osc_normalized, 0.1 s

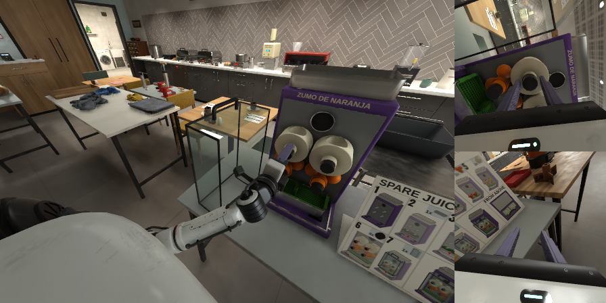R 404 -373 70, 69 -49 -53, -72 -55 -43, 56. L 613 181 285, 100 8 1, 1 -13 99, 52. Base. Head 40 36. Camera 137 56 620, 62 52 -59, 64 -77 0

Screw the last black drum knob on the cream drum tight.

[0.000, 0.000, 0.000, 0.000, 0.000, 0.000, 0.12, 0.000, 0.000, 0.000, 0.000, 0.000, 0.000, 0.54, 0.000, 0.000, 0.000, 0.000, 0.000]
